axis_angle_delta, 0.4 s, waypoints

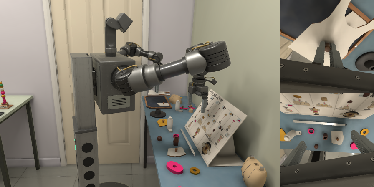R 441 -275 236, 0 0 -100, 0 -100 0, 110. L 537 413 114, -1 0 -100, 3 -100 0, 13. Base. Camera -211 -1133 627, 34 89 -30, 93 -36 2

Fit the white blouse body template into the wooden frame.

right position: 0.0 0.0 0.0
left position: -0.3 2.9 -6.6; rotation: 0.05 -0.02 1.00 9.6; gripper: 0.0
base: 0.0 0.0 0.0
